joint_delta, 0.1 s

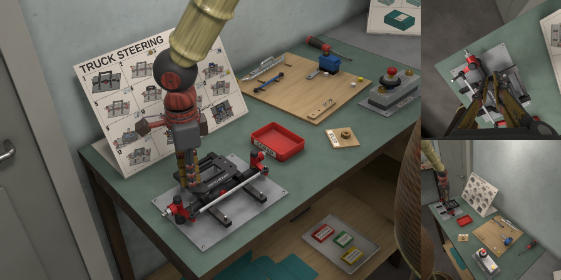R joints -47 34 36 77 0 32 157, 446 451 959, 0 -1 -100, 94 -34 0, 13. Torso joints 415. Base. Camera -200 773 1621, 68 -40 -61, -55 -83 -7

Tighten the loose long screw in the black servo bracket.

R501499501501507499368500 B500500500
